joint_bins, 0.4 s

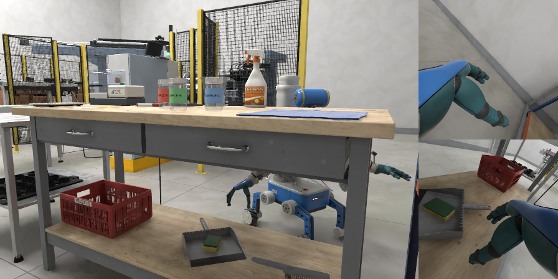R joints -54 68 39 122 -140 103 -35, 210 -654 390, 23 -26 -94, -74 -67 1, 85, tips 15 -3 124, 21 97 126, 4 97 125. L joints 17 11 -27 127 -46 -97 133, 569 182 496, 96 -7 -28, -3 -99 15, 92, tips 15 6 124, 21 -101 126, 4 -100 125. Torso joints 67. Base. Camera 1355 -1520 944, -85 51 -15, 52 86 0

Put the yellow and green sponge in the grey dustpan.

128 128 128 129 128 129 129 226 128 128 128 128 128 128 128 128 128 128 128 128 128 128 128 128 245 128 128 128 128 128 128 128 128 128 128 128 128 128
